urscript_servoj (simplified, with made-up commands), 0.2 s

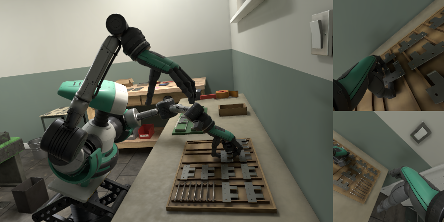R joints 159 49 -79 65 -92 109 -164, 554 -350 1174, -1 0 -100, 100 0 -1, 96, tips 15 -12 123, 21 106 124, 4 106 125, -13 107 122, -28 104 102. L joints 125 7 -87 70 64 -80 65, 694 -67 862, 4 -1 -100, -100 0 -4, 27, tips 17 -18 107, 16 -76 108, 6 -43 74, -10 -40 66, -22 -39 59. Torso joints 61. Base. Camera 685 -961 1304, -22 94 -25, 97 20 -13
right: servoj([2.7833, 0.8555, -1.3708, 1.1306, -1.6102, 1.9060, -2.8614])
right: rq_move(0)
right: set_thumb([0.015, -0.012, 0.123])
right: set_index([0.021, 0.106, 0.124])
right: set_middle([0.004, 0.106, 0.125])
right: set_ring([-0.013, 0.107, 0.122])
right: set_little([-0.028, 0.104, 0.102])
left: servoj([2.1815, 0.1244, -1.5230, 1.2230, 1.1140, -1.3896, 1.1333])
left: rq_move(183)
left: set_thumb([0.017, -0.018, 0.107])
left: set_index([0.016, -0.076, 0.108])
left: set_middle([0.006, -0.043, 0.074])
left: set_ring([-0.010, -0.040, 0.066])
left: set_little([-0.022, -0.039, 0.059])
set_torso([0.061])
set_base([0.000, 0.000, 0.0000])

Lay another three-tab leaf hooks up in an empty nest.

left: rq_move(184)
left: set_thumb([0.016, -0.018, 0.107])
left: set_index([0.016, -0.073, 0.107])
left: set_ring([-0.010, -0.040, 0.065])
left: set_little([-0.021, -0.039, 0.059])
